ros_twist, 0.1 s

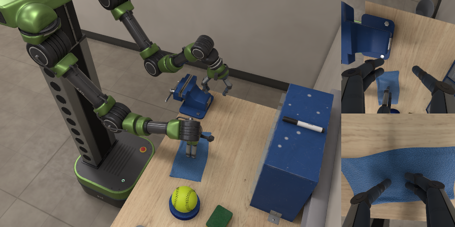R 643 -155 924, 0 0 -100, 18 -98 0, 28, tips 0 -23 146, 12 22 147, -12 22 147. L 649 88 1065, 0 0 -100, 99 12 0, 60, tips 0 39 146, 12 -38 147, -12 -38 146. Camera 920 -859 2020, -31 58 -75, 90 43 -4

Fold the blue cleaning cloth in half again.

right_twist: {linear: {x: -0.001, y: 0.000, z: -0.010}, angular: {x: 0.00, y: 0.01, z: -0.09}}
right_gripper: {position: 0.028}
right_thumb: {thumb_x: 0.000, thumb_y: 0.000, thumb_z: 0.000}
right_index: {index_x: 0.000, index_y: 0.000, index_z: 0.000}
right_middle: {middle_x: 0.000, middle_y: 0.000, middle_z: 0.000}
left_twist: {linear: {x: 0.000, y: 0.000, z: 0.000}, angular: {x: 0.00, y: 0.00, z: 0.00}}
left_gripper: {position: 0.060}
left_thumb: {thumb_x: 0.000, thumb_y: 0.000, thumb_z: 0.000}
left_index: {index_x: 0.000, index_y: 0.000, index_z: 0.000}
left_middle: {middle_x: 0.000, middle_y: 0.000, middle_z: 0.000}
